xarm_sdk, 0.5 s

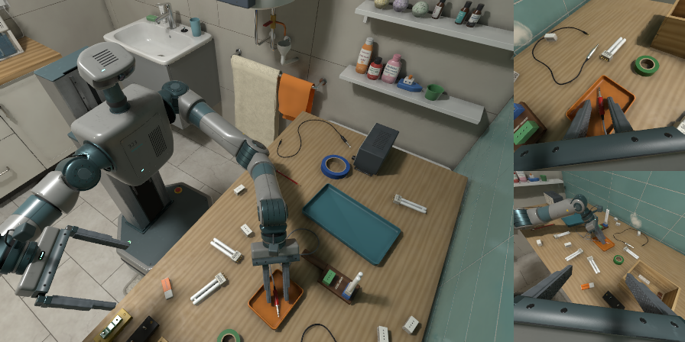R 466 -412 238, 62 43 -65, 57 -82 -1, 128. L 788 -209 27, 35 -47 -81, -80 -60 0, 39. Base. Camera 869 -460 884, -33 56 -76, 86 50 0
right.set_servo_cartesian([466.3, -412.1, 237.7, -179.4, -49.4, 34.1])
right.set_gripper_position(850)
left.set_servo_cartesian([788.3, -209.4, 27.2, 179.7, -36.0, -53.1])
left.set_gripper_position(262)
base.move(0.0, 0.0, 0.0)

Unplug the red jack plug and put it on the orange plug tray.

right.set_servo_cartesian([466.3, -412.0, 237.9, -179.5, -49.4, 34.2])
left.set_servo_cartesian([779.2, -197.3, 109.8, 179.7, -36.0, -53.1])
